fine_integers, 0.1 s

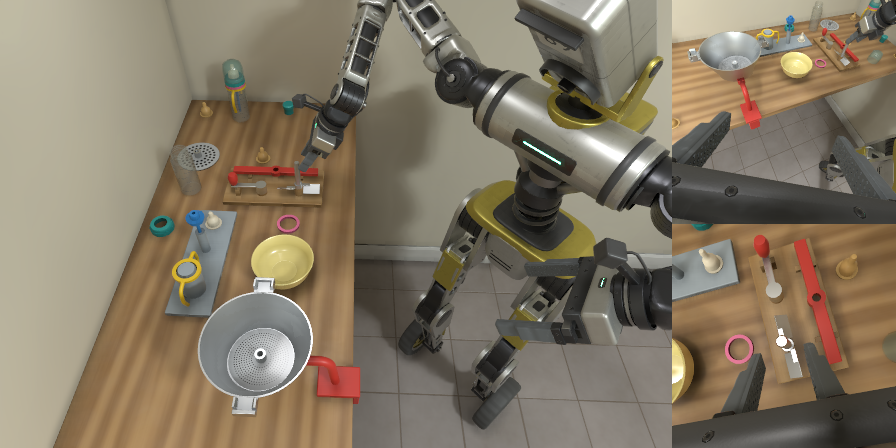R 282 -459 137, 33 -34 -88, -71 -70 0, 43. L 369 143 351, 26 -74 -62, -96 -25 -10, 110. Camera 778 220 896, -42 -48 -77, -76 65 1
28204,-45890,13714,26524,-11111,6699,4290,36875,14264,35082,19276,-15608,10141,11000

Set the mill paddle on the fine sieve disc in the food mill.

29164,-46957,11622,26527,-11103,6706,4290,36897,14236,35084,19283,-15605,10139,11000
